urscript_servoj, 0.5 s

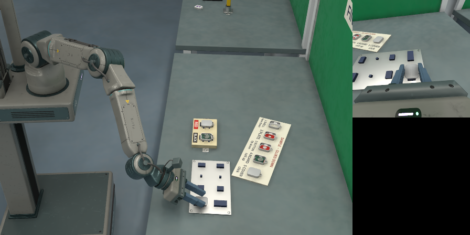R joints 41 73 -27 64 -71 -53 -117, 616 -554 32, 83 -10 -55, -12 -99 -1, 36. Torso joints 524. Camera 493 -1566 1101, 4 80 -60, 100 -5 0
servoj([0.7231, 1.2734, -0.4769, 1.1178, -1.2404, -0.9287, -2.0399])
rq_move(172)
set_torso([0.524])

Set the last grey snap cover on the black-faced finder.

servoj([0.5889, 1.0835, -0.4639, 1.4251, -1.1585, -0.8945, -2.1683])
rq_move(182)
